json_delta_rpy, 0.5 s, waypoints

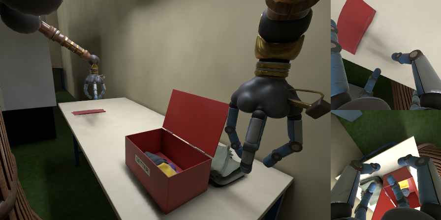R 443 -571 299, 0 0 -100, -25 97 0, 33, tips 0 -35 179, 58 0 179, 0 17 179, -57 0 179. L 485 668 187, -1 -1 -100, 96 -28 0, 51, tips 0 36 179, 146 0 158, 0 -35 179, -146 0 158. Base. Camera 55 -698 496, 63 72 -28, 76 -64 6

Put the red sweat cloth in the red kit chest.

{"right": {"position": {"x": 0.3, "y": 0.7, "z": 0.2}}, "left": {"position": {"x": 12.5, "y": 177.2, "z": -44.4}, "rotation": {"roll": 0.4, "pitch": -0.4, "yaw": 8.7}, "thumb": {"thumb_x": 0.0, "thumb_y": 0.1, "thumb_z": 0.0}, "index": {"index_x": 0.1, "index_y": 0.0, "index_z": -0.1}, "middle": {"middle_x": 0.0, "middle_y": -0.1, "middle_z": 0.0}, "ring": {"ring_x": -0.7, "ring_y": 0.0, "ring_z": -0.2}}}
